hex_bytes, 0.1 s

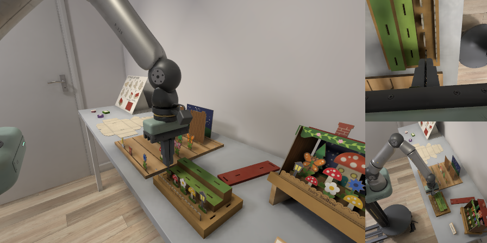R -42 241 408, 0 100 0, -80 0 -60, 1. Base. Camera 315, 0 30 95, 100 1 0

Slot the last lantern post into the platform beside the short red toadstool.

7FA80C819800800800FF6800800800
